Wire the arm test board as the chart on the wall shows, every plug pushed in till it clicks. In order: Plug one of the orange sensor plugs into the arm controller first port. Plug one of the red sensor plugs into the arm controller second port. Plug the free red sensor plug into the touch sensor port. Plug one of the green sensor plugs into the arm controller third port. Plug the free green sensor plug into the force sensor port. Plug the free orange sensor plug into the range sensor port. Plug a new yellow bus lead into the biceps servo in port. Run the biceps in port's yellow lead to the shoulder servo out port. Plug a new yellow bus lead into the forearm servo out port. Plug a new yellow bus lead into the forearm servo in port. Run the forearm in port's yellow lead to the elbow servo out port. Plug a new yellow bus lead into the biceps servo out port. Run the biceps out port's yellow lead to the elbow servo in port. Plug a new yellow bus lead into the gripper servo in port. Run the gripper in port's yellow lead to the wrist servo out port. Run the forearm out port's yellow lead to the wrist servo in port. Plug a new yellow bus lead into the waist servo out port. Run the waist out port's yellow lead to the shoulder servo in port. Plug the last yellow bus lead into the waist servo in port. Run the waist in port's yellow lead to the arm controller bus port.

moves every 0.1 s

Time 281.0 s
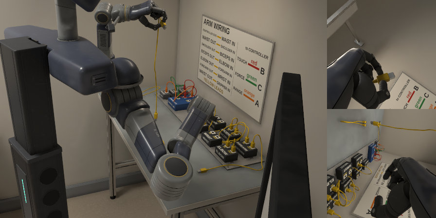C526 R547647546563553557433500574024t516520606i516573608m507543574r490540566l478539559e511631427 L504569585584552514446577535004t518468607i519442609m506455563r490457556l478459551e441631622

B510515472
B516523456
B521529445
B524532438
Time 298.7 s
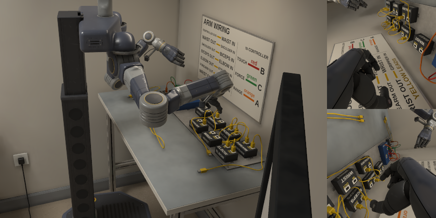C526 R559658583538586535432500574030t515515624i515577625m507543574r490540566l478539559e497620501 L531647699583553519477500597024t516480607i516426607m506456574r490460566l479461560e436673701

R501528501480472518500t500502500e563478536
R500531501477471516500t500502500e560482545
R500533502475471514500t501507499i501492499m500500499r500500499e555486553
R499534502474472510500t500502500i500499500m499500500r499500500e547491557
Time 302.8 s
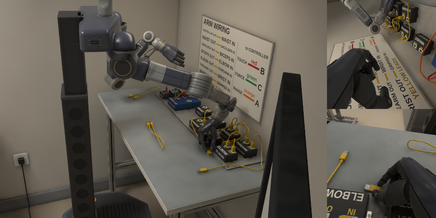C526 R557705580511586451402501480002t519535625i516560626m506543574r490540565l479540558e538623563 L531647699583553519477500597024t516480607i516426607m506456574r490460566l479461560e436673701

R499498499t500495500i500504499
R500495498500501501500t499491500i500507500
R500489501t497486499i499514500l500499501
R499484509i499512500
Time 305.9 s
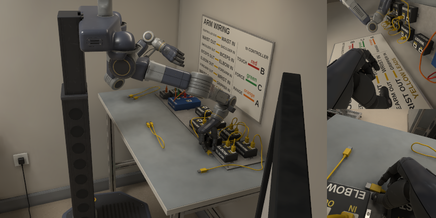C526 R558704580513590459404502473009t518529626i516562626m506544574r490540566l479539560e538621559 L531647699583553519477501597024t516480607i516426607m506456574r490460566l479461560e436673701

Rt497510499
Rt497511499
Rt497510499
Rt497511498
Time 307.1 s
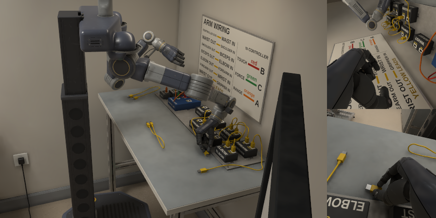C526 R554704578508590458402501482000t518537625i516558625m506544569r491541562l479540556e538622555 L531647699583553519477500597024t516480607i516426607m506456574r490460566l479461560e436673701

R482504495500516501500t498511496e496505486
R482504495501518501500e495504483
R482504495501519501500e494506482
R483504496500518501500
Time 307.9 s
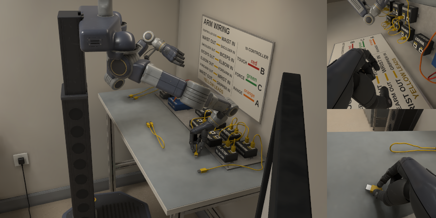C526 R544704576491591459403500522000t518537625i516557625m507544569r491541562l478540556e534624542 L531647699583553519477500597024t516480607i516426607m506456574r490460566l479461560e436673701

R496504499500501500500
R497504499
hold
R498503499t498509498i501496499
R499501499t497499499i499504500m500500502r499500501l500500501
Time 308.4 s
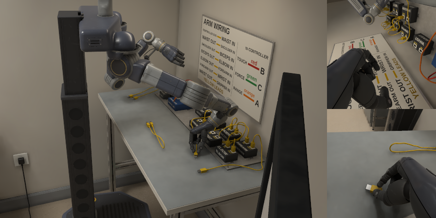C526 R543704576491591459403501523000t518537625i516558625m507544569r490541562l478540556e533624542 L531647699583553519477500597024t516480607i516426607m506456574r490460566l479461560e436673701

R499500499500500500500t497487500i499514501r500499503l501499503
Rt498482499i499517500m500500502
R498499500t498481499i499514500m500500502r500500502
R498494500t499490500m500500502r500500502l500500501
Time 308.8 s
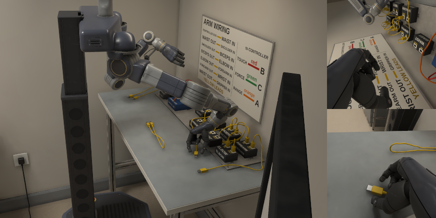C526 R543704575491591459403501523025t515519624i515574625m507544572r490540565l479539559e533624542 L531647699583553519477500597024t516480607i516426607m506456574r490460566l479461560e436673701

R500489504495501502500t500497500m500500503
R504486513483503505500l500500501
R506488516480503505500
R503494510488502502500e506500529
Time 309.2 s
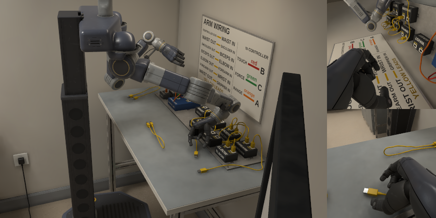C526 R545699580484580442403500526027t515518624i515576625m507544574r490540566l479539560e537625554 L531647699583553519477500597024t516480607i516426607m506456574r490460566l479461560e436673701

hold
hold
hold
hold
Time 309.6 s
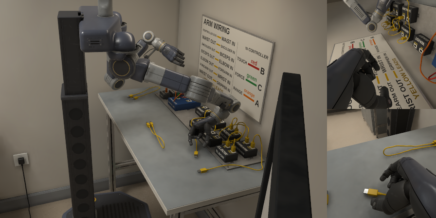C526 R545699580484579441404500526027t515518624i515576625m507544574r490540566l479539560e537624556 L531647699583553519477500597024t516480607i516426607m506456574r490460566l479461560e436673701

R497505495503496500500t500503500i500497500
R495511490506493499500t500505500i500495500
R495513490507492499500t500505500
R497512493506493499500t500504500i500495500
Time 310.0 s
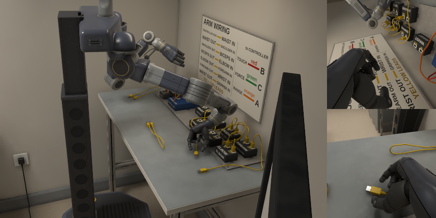C526 R544703577491584446401500517020t515522624i515571625m507544574r490540566l479539560e536625552 L531647699583553519477500597024t516480607i516426607m506456574r490460566l479461560e436673701

R498509497504495499500t500504500i500495500
R499506499t500504500i500495500
R499503500t500504500i500495500
Rt499504500i500495500
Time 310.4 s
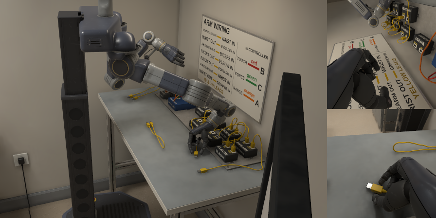C526 R544706576493585448401500514013t515527624i515566625m507544574r490540566l479539560e536626551 L531647699583553519477500597024t516480607i516426607m506456574r490460566l479461560e436673701

R499500500t499504500i500495500
Rt500504500i501495500
Rt500504500i500495500
Rt500505500i500495500
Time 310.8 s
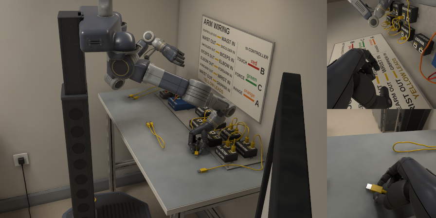C526 R544706576493585448401500514006t515531625i515560626m507544574r490540566l479539560e536626551 L531647699583553519477500597024t516480607i516426607m506456574r490460566l479461560e436673701

Rt500505500i500496500
Rt501505498i501494498m500500499r500500499l500500499
R499498500t501511496i502488495m500500497r500500497l500500498
R499493499502502500500t502517494i503483493l501500497
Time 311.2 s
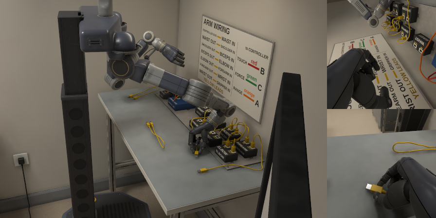C526 R544705576492585448401500514004t515532624i516558625m507544573r490540564l479539558e536626551 L531647699583553519477500597024t516480607i516426607m506456574r490460566l479461560e436673701

R499487498506504499500m500500497r500500497
R500483497511507498500t502517494m500500497r500500497l501501497e496487474
R500481497515510497500m500500497
R500479497519514495500m500500497r500500497l500500498
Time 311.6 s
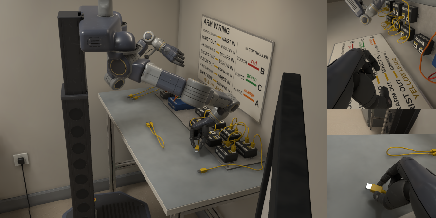C526 R544698576491593466404500527004t515533624i516558625m507544569r491540561l479540555e533621539 L531647699583553519477500597024t516480607i516426607m506456574r490460566l479461560e436673701

R500478496522516494500m500500497r500500497l500500498
R503477496524518491500
R505477497524519489500m500500497r499501497l500501498e462499451
R507477499524519487500
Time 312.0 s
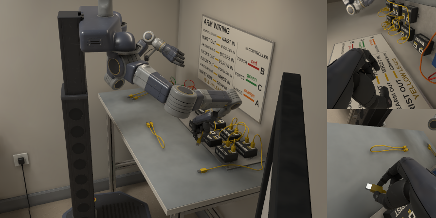C526 R546688576502600502415500552004t515533624i516558625m507544566r490540558l479540553e519620517 L531647699583553519477500597024t516480607i516426607m506456574r490460566l479461560e436673701

R508478501523519486500i503484494m500500497l500501498
R507477503522519484500
R506473504521519483500m500501498r500502499l500501499e449517475
R506467507519518483500e452516482
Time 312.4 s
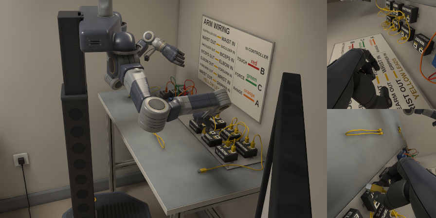C526 R551677579531590529434499575004t515533624i517558625m507545563r490542556l478541551e497626503 L531647699583553519477500597024t516480607i516426607m506456574r490460566l479461560e436673701

R506463511519518484500e456518489
R507460513521517487500e463522496
R507457513523515491500e470525502
R508455514523514494500e477525506
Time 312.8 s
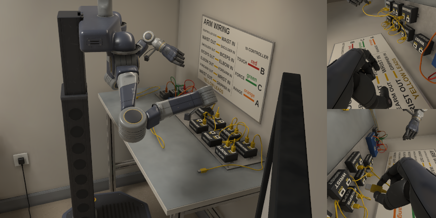C526 R555658585555571544453483587004t515533624i517558625m507545563r490542556l478542551e480635500 L531647699583553519477500597024t516480607i516426607m506456574r490460566l479461560e436673701

R508453516523514495500e484522508
R509451517522511498500e496517508
R510450518520507501500e509510507
R512450520519504504500e521503507
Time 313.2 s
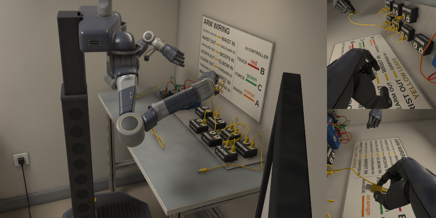C526 R561635593563554555466456583004t515533624i517558625m507545563r490542556l478542551e478641503 L531647699583553519477500597024t516480607i516426607m506456574r490460566l479461560e436673701

R513457519515501505500e526498506
R512496513502500500500e518498504
R508537505488500495500e506501502
R505555501482500492500e499502501
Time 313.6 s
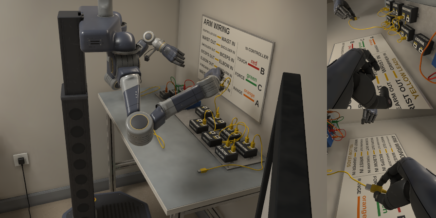C526 R566639597564555553466459585004t515533624i517558625m507545563r490542556l478542551e485641505 L531647699583553519477500597024t516480607i516426607m506456574r490460566l479461560e436673701

R503557500481500491500e499500500
R501558499480500491500e499499499
R500557500481500492500e502499500
R500552501484500494500e502501501
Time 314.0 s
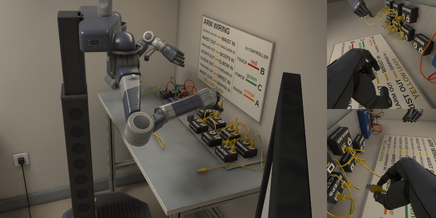C526 R567665597571560536462489592004t515533624i517558625m507545563r490542556l478542551e485641505 L531647699583553519477500597024t516480607i516426607m506456574r490460566l479461560e436673701

R499547501488500495500e501505503
R498542500493500497500e497511506
R498536499e494515508
R498529500e494515509
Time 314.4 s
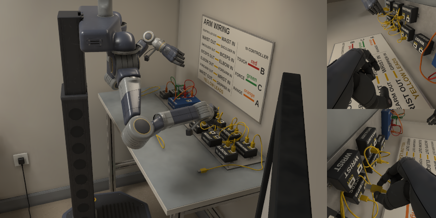C526 R567682597574560531462498592004t515533624i517558625m507545563r490542556l478542551e483646508 L531647699583553519477500597024t516480607i516426607m506456574r490460566l479461560e436673701

R499523500t503516495e496512508
R499512500
R499503500
hold
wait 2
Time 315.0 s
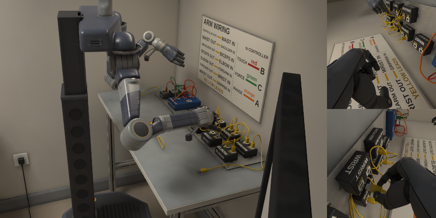C526 R567687597573560531462498592004t516533624i517558625m507545563r490542556l478542551e482649510 L531647699583553519477500597024t516480607i516426607m506456574r490460566l479461560e436673701

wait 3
R499499501
hold
R499499500
hold
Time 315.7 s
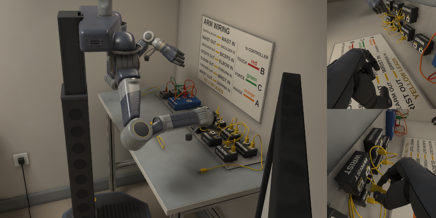C526 R567687597573560531462498592004t516533624i517558625m507545563r490542556l478542551e482649510 L531647699583553519477500597024t516480607i516426607m506456574r490460566l479461560e436673701

R500501500501500500500
R502504501503500501500
R503506502503500501500
R502506501
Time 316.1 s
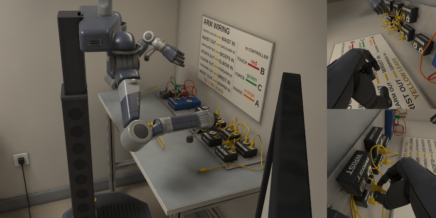C526 R568689597573560533462495592004t516533624i517558625m507545563r490542556l478542551e482652511 L531647699583553519477500597024t516480607i516426607m506456574r490460566l479461560e436673701

R499505500
R498504499
R497504499
R497503499
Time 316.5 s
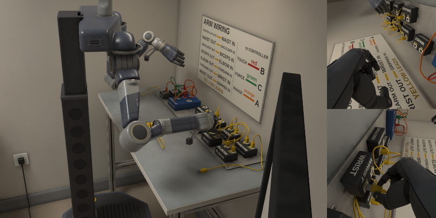C526 R568691597573560533462495592004t515533624i516558625m507545563r490542556l478542551e481653512 L531647699583553519477500597024t516480607i516426607m506456574r490460566l479461560e436673701

R497503499
hold
hold
Rt505516495
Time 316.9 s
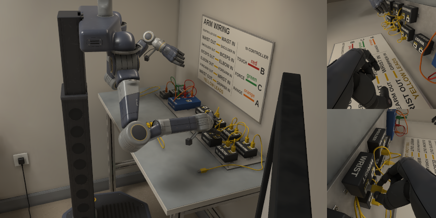C526 R568691597573560533462495592004t515533624i516558625m507545563r490542556l478542551e480653512 L531647699583553519477500597024t516480607i516426607m506456574r490460566l479461560e436673701

hold
R499500500498500505500
R500498500495500513500e528476490
R501497500492500517500
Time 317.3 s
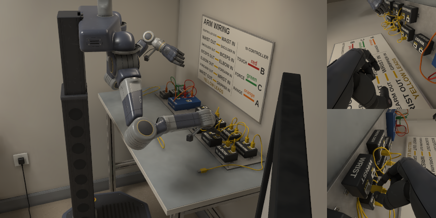C526 R568691597565570530463495593004t515533624i516558625m507545563r490542556l478542551e486648510 L531647699583553519477500597024t516480607i516426607m506456574r490460566l479461560e436673701

R501497501492500519500
R501497501492500519500
R501497501492500519500e538472506
R502498501491500519500
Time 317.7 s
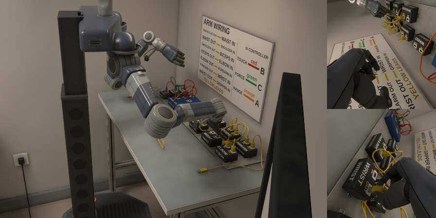C526 R568691597541589520464496593004t517533624i516558625m507545563r490542556l478542551e502636510 L531647699583553519477500597024t516480607i516426607m506456574r490460566l479461560e436673701

R502498501491500519500t500517495
R501499501494500514500
R500502501497500506500
R498504500
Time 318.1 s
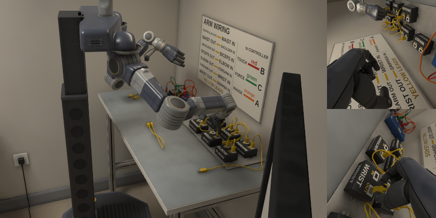C526 R568691597526596513465497593004t514533624i516558625m507545563r490542556l478542551e512630515 L531647699583553519477500597024t516480607i516426607m506456574r490460566l479461560e436673701

R498506499
R499506499
R499505500500500500500
R499503500
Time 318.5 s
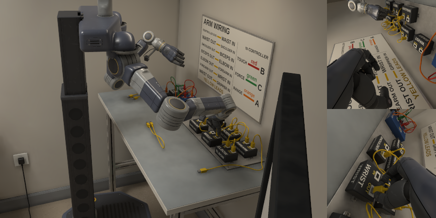C526 R568692597526596513465497594004t514533624i516558625m507545563r490542556l478542551e512630515 L531647699583553519477500597024t516480607i516426607m506456574r490460566l479461560e436673701

hold
hold
R499503499502500501500t504526490i504474489
R499503498505500502500t505533485i506468483
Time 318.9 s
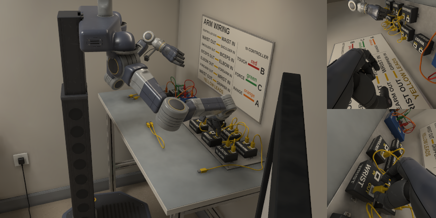C526 R568692597525596515465494594003t514533624i517558626m507545563r490542556l478542551e512631515 L531647699583553519477500597024t516480607i516426607m506456574r490460566l479461560e436673701

R499503497506500502500t505534484i506467482
R499503497505500502500i506467482
R499504499
R499506500
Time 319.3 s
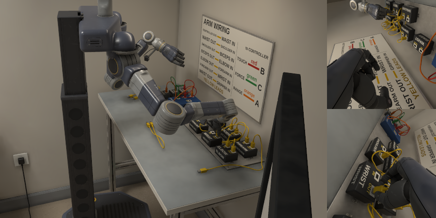C526 R568692596523595521465488593003t513534624i516558625m507545563r490542556l478542551e510634515 L531647699583553519477500597024t516480607i516426607m506456574r490460566l479461560e436673701

R499507499e502501502
R500509499e501502502
R500511499e501504503 L500500500
R500512499
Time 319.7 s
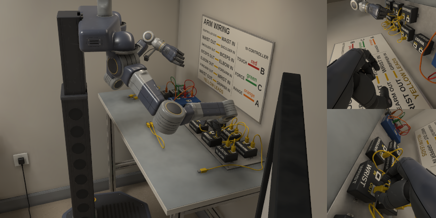C526 R568694596523595521465488593002t513535624i516558626m507545563r490542556l478542551e510634515 L531647699583553519477500597024t516480607i516426607m506456574r490460566l479461560e436673701

R500513499
R500512499
R500513499
R500514499
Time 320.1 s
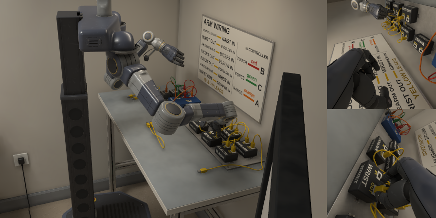C526 R568694596523595521466487593002t512535623i516559626m507545563r490542556l478542551e510635515 L531647699583553519477500597024t516480607i516426607m506456574r490460566l479461560e436673701

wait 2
Ri507465481
R500509499t507529487i507468483
R499501500500500500500t505515495i503482493m500498503r500500503l500500502
R499497500t504496500i501502499m499499508r500499504l501497504
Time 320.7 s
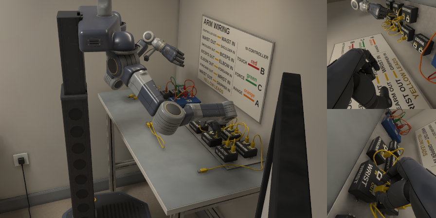C526 R568694596523595521466488593002t512535623i516559626m507545563r490542557l478542551e509635515 L531647699583553519477500597024t516480607i516426607m506456574r490460566l479461560e436673701

Rt503489501i499511500m499499507r500498506l501498507
R498494499t503488501i499513500
R497487498t501490501i499511500m500500503l500500504e501491496
R496479495t500496500i499503500m500500503r500500502
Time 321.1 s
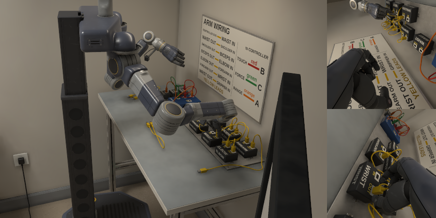C526 R567691596523595521466487593019t515523624i515571625m506544571r490540563l479539558e509633514 L531647699583553519477500597024t516480607i516426607m506456574r490460566l479461560e436673701

R495472491500501499500t499500500i500499500r500500502
R492466486499502497500t500501500m500500502r500500502
R488462479499504493500m500500502r500500502e478480477
R484463475499506490500e467479473
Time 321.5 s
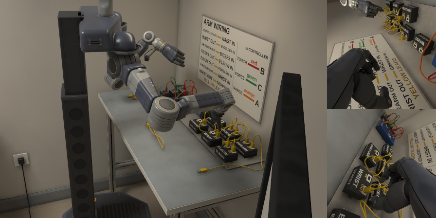C526 R564677589529594519468490594019t515523624i515571625m506543573r490540565l478539559e503626506 L531647699583553519477500597024t516480607i516426607m506456574r490460566l479461560e436673701

R480467473498507488500e460483475
R477473475497506488500e457485478
R475481479498505490500e458490484
R479488486498503494500
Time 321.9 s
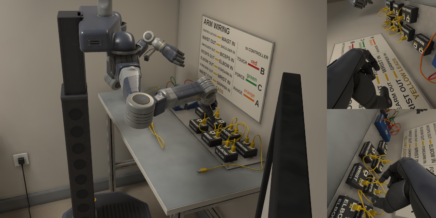C526 R555665578547588513477499597019t515523624i515571625m506543574r490540566l479539559e483620496 L531647699583553519477500597024t516480607i516426607m506456574r490460566l479461560e436673701

R489495494
R497499499500500500500
R500500500
hold
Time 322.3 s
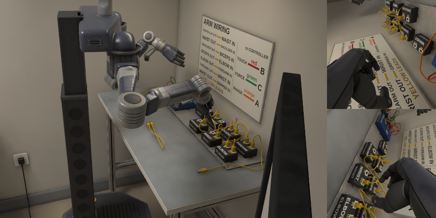C526 R553663577548587511478500597019t515523624i515571625m506543574r490540566l479539559e479619495 L531647699583553519477500597024t516480607i516426607m506456574r490460566l479461560e436673701

B500497497
B498487489
B496472477
B494459467
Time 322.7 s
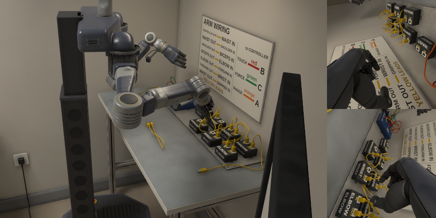C526 R552663569549587509481501598019t515523624i515571625m506543574r490540566l479539559e476619488 L534648692583553516481501598024t516480607i516426607m506456574r490460566l479461560e440673695

B492451460
B491449458
B492453461
B494463469
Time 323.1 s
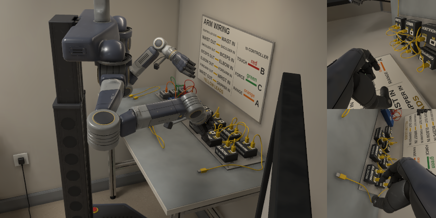C526 R546664529549587504493499600019t515523624i515571625m506543574r490540566l479539559e461619462 L544647653585553506493500600024t516480607i516426607m506456574r490460566l479461560e451673672

B496477480
B499491492
hold
hold
